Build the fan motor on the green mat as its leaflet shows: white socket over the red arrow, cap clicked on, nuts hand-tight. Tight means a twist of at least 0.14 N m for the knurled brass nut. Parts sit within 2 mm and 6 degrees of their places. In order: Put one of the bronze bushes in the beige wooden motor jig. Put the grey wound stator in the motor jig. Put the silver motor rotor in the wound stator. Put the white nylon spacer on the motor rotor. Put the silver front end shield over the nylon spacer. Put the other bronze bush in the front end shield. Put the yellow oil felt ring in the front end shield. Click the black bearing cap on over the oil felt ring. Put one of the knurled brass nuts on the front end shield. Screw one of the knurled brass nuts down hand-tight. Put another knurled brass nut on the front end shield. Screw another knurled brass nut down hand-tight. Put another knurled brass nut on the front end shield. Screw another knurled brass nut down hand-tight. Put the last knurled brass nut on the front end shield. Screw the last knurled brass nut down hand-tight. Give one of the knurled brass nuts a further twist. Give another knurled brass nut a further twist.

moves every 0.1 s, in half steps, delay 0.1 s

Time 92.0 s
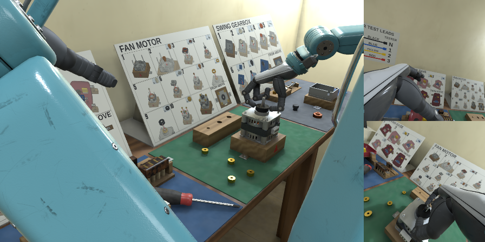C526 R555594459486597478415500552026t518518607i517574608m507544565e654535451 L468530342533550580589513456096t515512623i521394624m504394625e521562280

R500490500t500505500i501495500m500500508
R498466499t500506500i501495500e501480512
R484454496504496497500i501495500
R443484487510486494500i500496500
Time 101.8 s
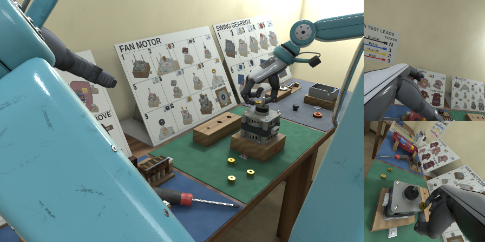C526 R554596474500600500401500485010t518529606i518565608m507543574e643529458 L468530343533550580589513456096t515512623i521394624m504394625e521562280

R486500454e501500498
R509500457
R527500476
R528500515t501502499
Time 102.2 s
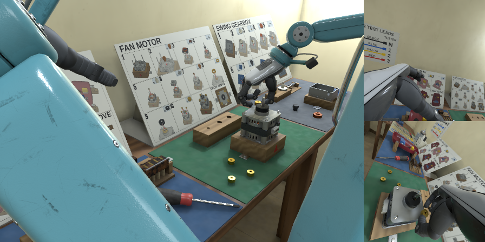C526 R555596468500600500401500485010t518529607i518564608m507543574e645528458 L468530342533550580589513456096t515512623i521394624m504394625e522562280

R514500546
R491500543
R473500520
R469500481
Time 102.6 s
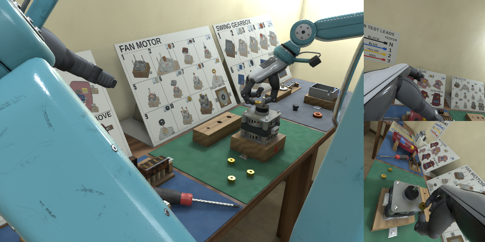C526 R555596474500600500401500485010t518530606i517565608m507543574e643529458 L468530342533550580589513456096t515512623i521394624m504394625e522562280

R486500454
R509500457
R526500478
R528500515t502502499
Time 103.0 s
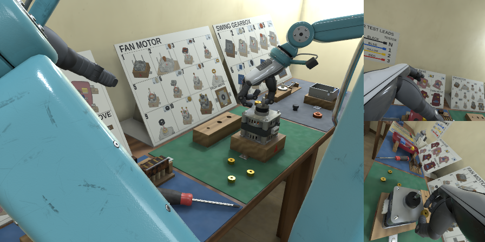C526 R554596467500600500401500485010t517529607i517565608m507543574e645528458 L468530343533550580589513456096t515512623i521394624m504394625e522562280

R515500544
R491500543
R472500521
R469500481
